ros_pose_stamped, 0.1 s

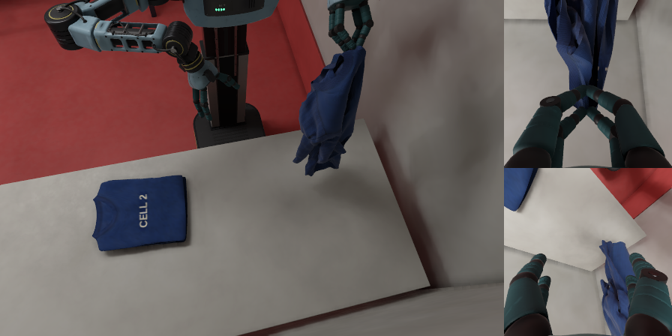R 414 -111 482, 31 38 -87, -64 76 10, 112, tips 19 -66 131, 19 66 131, -19 66 131, -19 -66 131. L 509 190 760, 86 0 -51, 0 100 0, 0, tips 19 3 131, 19 -6 132, -19 -9 133, -19 6 133. Base. Camera 989 -185 1362, -36 13 -93, 22 97 5
right_pose: {position: {x: 0.4143, y: -0.1110, z: 0.4820}, orientation: {x: -0.319, y: 0.913, z: 0.132, w: 0.219}}
right_gripper: {position: 0.1117}
right_thumb: {thumb_x: 0.0186, thumb_y: -0.0659, thumb_z: 0.1311}
right_index: {index_x: 0.0186, index_y: 0.0657, index_z: 0.1312}
right_middle: {middle_x: -0.0186, middle_y: 0.0658, middle_z: 0.1312}
right_ring: {ring_x: -0.0186, ring_y: -0.0658, ring_z: 0.1312}
left_pose: {position: {x: 0.5089, y: 0.1901, z: 0.7597}, orientation: {x: 0.000, y: 0.868, z: 0.000, w: 0.496}}
left_gripper: {position: 0.0000}
left_thumb: {thumb_x: 0.0186, thumb_y: 0.0029, thumb_z: 0.1312}
left_index: {index_x: 0.0186, index_y: -0.0063, index_z: 0.1324}
left_middle: {middle_x: -0.0186, middle_y: -0.0088, middle_z: 0.1327}
left_ring: {ring_x: -0.0186, ring_y: 0.0055, ring_z: 0.1327}
base: {forward: 0.0000, left: 0.0000, turn_left: 0.000}

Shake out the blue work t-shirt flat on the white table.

right_pose: {position: {x: 0.4150, y: -0.1333, z: 0.4682}, orientation: {x: -0.388, y: 0.867, z: 0.163, w: 0.268}}
right_thumb: {thumb_x: 0.0186, thumb_y: -0.0658, thumb_z: 0.1312}
right_middle: {middle_x: -0.0186, middle_y: 0.0657, middle_z: 0.1312}
right_ring: {ring_x: -0.0186, ring_y: -0.0657, ring_z: 0.1312}
left_pose: {position: {x: 0.5076, y: 0.1894, z: 0.7695}, orientation: {x: 0.001, y: 0.857, z: 0.001, w: 0.515}}
left_thumb: {thumb_x: 0.0186, thumb_y: -0.0225, thumb_z: 0.1144}
left_index: {index_x: 0.0186, index_y: 0.0314, index_z: 0.1035}
left_middle: {middle_x: -0.0186, middle_y: 0.0315, middle_z: 0.1034}
left_ring: {ring_x: -0.0186, ring_y: -0.0341, ring_z: 0.1025}
base: {forward: 0.0000, left: 0.0001, turn_left: 0.000}
